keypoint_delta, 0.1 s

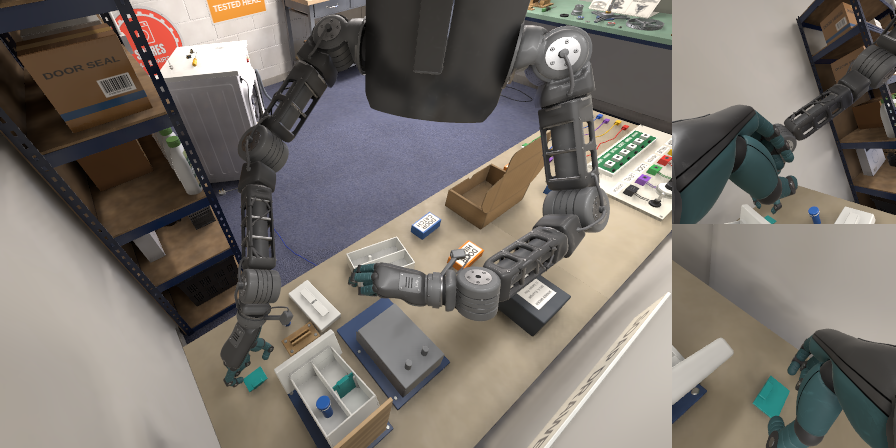R -238 763 267, 11 99 -9, -70 1 -72, 37, tips 15 11 112, 15 82 114, 6 44 74, -10 40 66. L 22 575 375, -63 70 34, 76 65 6, 16, tips 15 -32 123, 23 -64 125, 6 -63 125, -10 -40 66. Base. Camera 1602, -4 72 69, 100 6 0

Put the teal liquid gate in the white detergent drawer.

R494499500501501492484499497t500500500i501501500m500500500r500500500 L502500496501500502495493502t499504502i501499501m500498501r500500501 B500500500
